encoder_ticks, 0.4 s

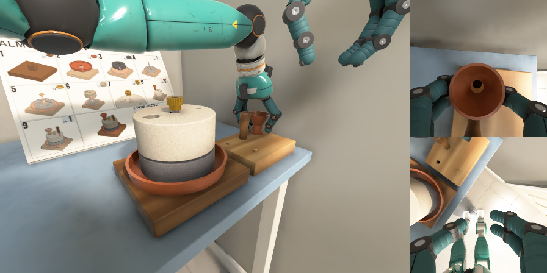R joints 124 60 -85 106 110 -87 163, 455 -108 1021, 0 0 -100, -3 -100 0, 34, tips 0 -26 146, 12 24 146, -12 25 147. L joints 95 17 -56 51 -116 72 -80, 663 -66 857, 29 -24 -93, -64 -77 0, 41, tips 0 29 145, 12 -28 146, -12 -29 146. Torso joints 432. Base. Head 8 22. Camera 195 13 1005, 92 13 -37, 14 -99 0
3461,2735,1085,3255,3305,1064,3904,34,0,-26,146,12,24,146,-12,25,147,3133,2242,1415,2625,723,2870,1139,41,0,29,145,12,-28,146,-12,-29,146,432,0,0,2048,2138,2297

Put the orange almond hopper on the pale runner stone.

3461,2735,1085,3254,3305,1064,3904,34,0,-27,145,12,24,146,-12,25,146,3133,2242,1415,2626,723,2869,1139,28,0,21,145,12,-21,146,-12,-23,146,432,0,0,2048,2138,2297
